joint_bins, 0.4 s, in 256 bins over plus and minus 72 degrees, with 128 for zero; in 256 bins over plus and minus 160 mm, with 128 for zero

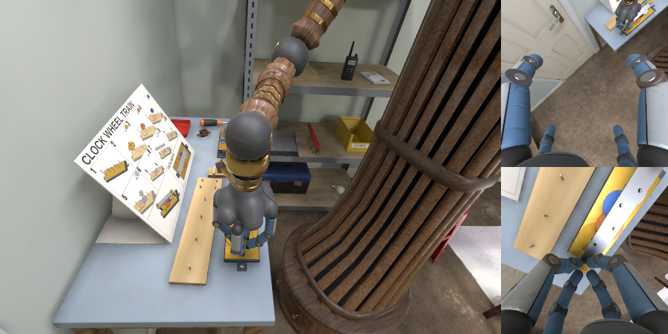R joints 5 32 -65 77 29 -92 -90, 583 112 76, 0 0 -100, -83 55 1, 17, tips 0 -18 178, 19 0 178, 0 19 178, -18 0 178. L joints 101 50 -46 132 84 -115 87, 427 566 582, 49 -16 -86, -27 -96 2, 195, tips 0 110 179, 110 0 179, 0 -110 179, -110 0 179. Torso joints 575. Camera 720 447 575, -31 -73 -61, -94 35 6

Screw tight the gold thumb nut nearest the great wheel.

120 122 145 128 118 124 201 3 128 128 128 128 128 128 128 128 128 128 128 128 128 128 128 128 128 128 128 255 128 128 128 128 128 128 128 128 128 128 128 128 128
